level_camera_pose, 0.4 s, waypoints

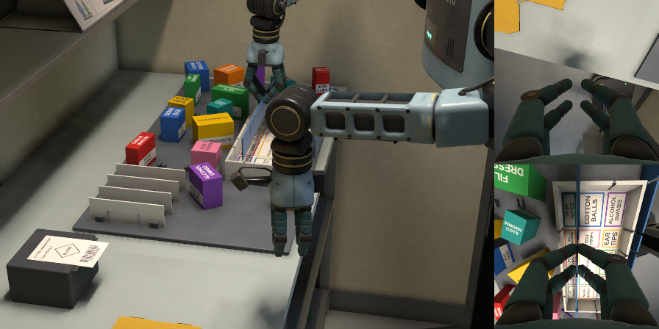R 42 690 1745, -1 100 4, 98 2 -20, 0, tips 19 -5 130, 19 8 131, -19 7 131, -19 -6 130. L 69 674 1078, 0 100 0, -4 0 100, 11, tips 19 14 131, 19 -14 131, -19 -14 131, -19 14 131. Base. Camera 810, 0 45 89, 100 0 0
R511673686499600504598502480000t500500500i500500500m500500500r500500500 L517668519500600500496500600011t500500500i500500500m500500500r500500500 B500500500

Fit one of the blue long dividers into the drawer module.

R511675686499600504598502481000t500514493i500477487m500478488r500520488 L517668520500600500495500600012
